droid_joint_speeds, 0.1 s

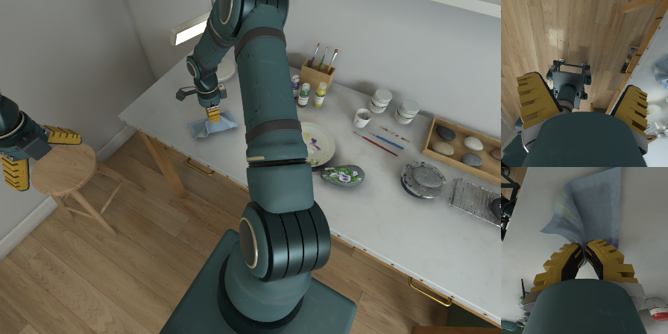R joints 43 43 4 90 -29 41 -70, 468 -515 826, -6 4 -100, 78 -62 -7, 5. L joints -34 46 -3 86 -17 61 42, 537 -90 1046, 0 0 -100, 0 -100 0, 87. Torso joints 110. Camera 45 -58 1492, 26 -44 -86, -86 -51 0

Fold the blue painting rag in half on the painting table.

[0.03, 0.35, 0.02, -0.46, 0.06, 0.20, -0.08, 0.94, 0.01, 0.01, 0.00, -0.01, 0.00, 0.00, -0.01, 0.00, 0.000]
